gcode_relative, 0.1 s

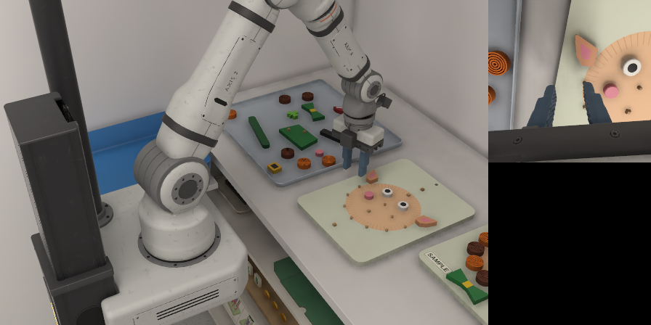R 528 64 900, 0 0 -100, 32 -95 0, 33. Base. Camera -240 -937 1808, 35 73 -58, 89 -45 -3

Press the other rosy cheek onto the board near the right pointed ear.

G91 G1 X-0.3 Y22.6 Z0.2 A-0.1 B0.0 C4.4 S33.2
